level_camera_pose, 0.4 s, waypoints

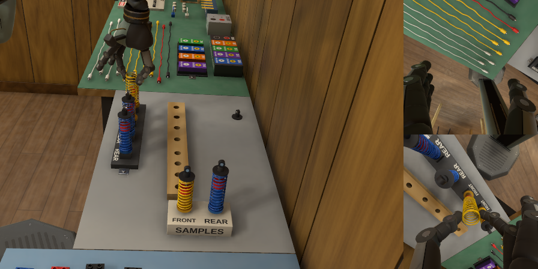R -138 474 959, -8 100 1, -86 -7 50, 25, tips 0 -22 145, 23 87 141, 0 21 147, -23 87 140. L -269 372 1359, 0 100 0, 47 0 -88, 126, tips 0 76 145, 23 -74 147, 0 -74 147, -23 -74 147. Base. Camera 1451, 5 55 83, 100 -8 0
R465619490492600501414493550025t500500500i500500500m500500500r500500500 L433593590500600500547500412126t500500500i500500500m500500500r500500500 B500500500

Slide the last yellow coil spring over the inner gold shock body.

R465620490493600501414493550011t500505499m500492498
